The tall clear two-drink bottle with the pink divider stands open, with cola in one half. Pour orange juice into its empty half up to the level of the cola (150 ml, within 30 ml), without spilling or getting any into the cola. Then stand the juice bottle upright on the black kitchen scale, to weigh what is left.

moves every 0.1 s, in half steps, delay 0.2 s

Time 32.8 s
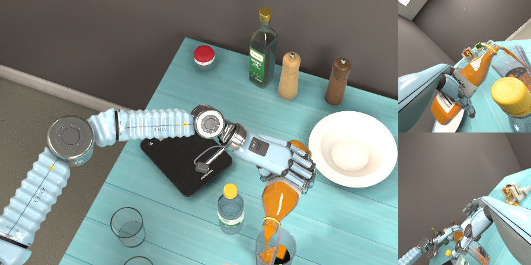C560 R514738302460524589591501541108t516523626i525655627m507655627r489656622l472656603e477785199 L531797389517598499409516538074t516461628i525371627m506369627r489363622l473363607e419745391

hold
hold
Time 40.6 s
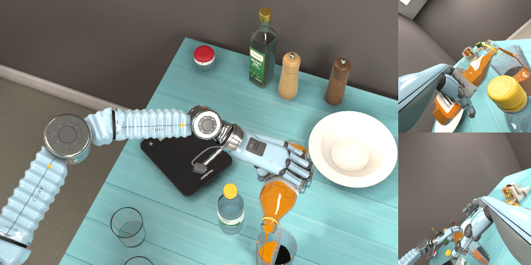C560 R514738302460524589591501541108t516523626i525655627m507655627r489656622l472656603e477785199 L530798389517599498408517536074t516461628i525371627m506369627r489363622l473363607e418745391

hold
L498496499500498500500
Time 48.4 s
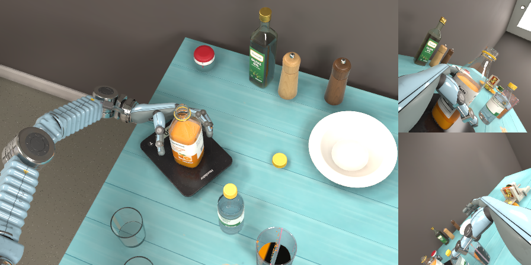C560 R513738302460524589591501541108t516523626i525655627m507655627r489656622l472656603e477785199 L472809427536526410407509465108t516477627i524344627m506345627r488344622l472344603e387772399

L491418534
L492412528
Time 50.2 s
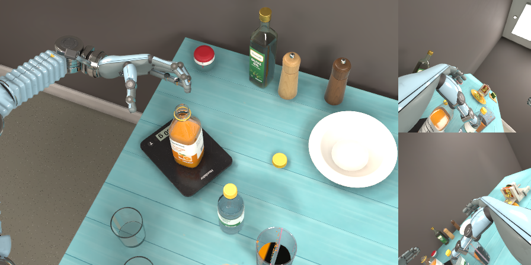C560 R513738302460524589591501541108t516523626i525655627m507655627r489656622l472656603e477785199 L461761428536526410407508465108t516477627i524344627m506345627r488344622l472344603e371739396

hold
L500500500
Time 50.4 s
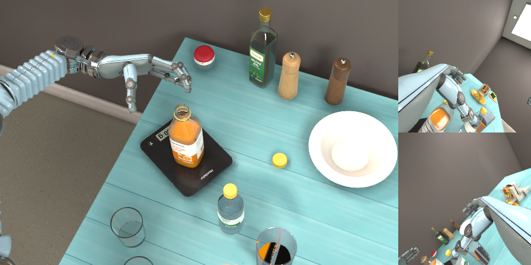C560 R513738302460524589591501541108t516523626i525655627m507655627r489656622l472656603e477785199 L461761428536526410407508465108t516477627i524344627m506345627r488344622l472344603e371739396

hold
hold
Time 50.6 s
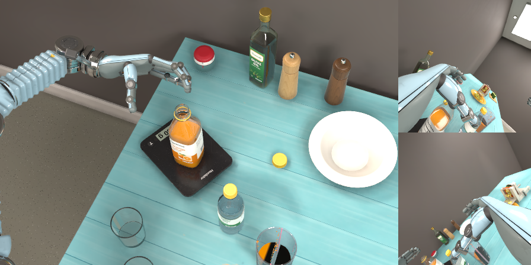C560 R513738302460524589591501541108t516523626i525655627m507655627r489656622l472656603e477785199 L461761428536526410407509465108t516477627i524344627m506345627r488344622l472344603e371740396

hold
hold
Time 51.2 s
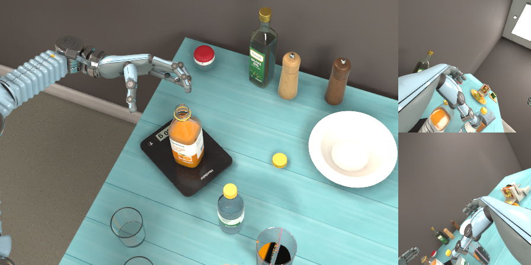C560 R513738302460524589591501541108t516523626i525655627m507655627r489656622l472656603e477785199 L461761428536526410407509465108t516477627i524344627m506345627r488344622l472344603e371740396

hold
hold
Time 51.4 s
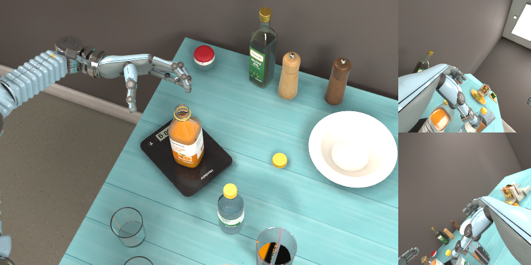C560 R513738302460524589591501541108t516523626i525655627m507655627r489656622l472656603e477785199 L461761428536526410407509465108t516477627i524344627m506345627r488344622l472344603e371740396

hold
hold
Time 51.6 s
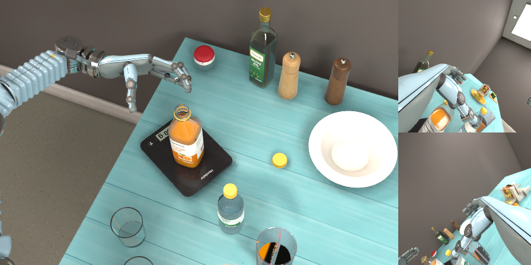C560 R513738302460524589591501541108t516523626i525655627m507655627r489656622l472656603e477785199 L461761428536526410407508465108t516477627i524344627m506345627r488344622l472344603e371740396

hold
hold
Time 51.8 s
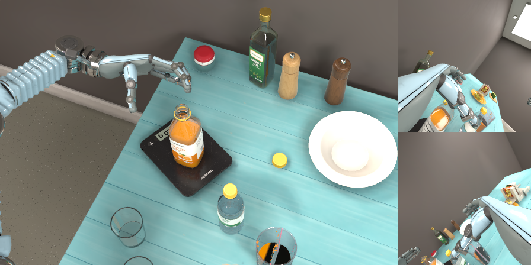C560 R513738302460524589591501541108t516523626i525655627m507655627r489656622l472656603e477785199 L461761428536526410407508465108t516477627i524344627m506345627r488344622l472344603e371740396

hold
hold
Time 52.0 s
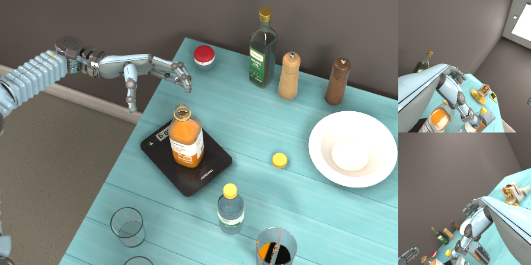C560 R513738302460524589591501541108t516523626i525655627m507655627r489656622l472656603e477785199 L461761428536526410407508465108t516477627i524344627m506345627r488344622l472344603e371740396

done
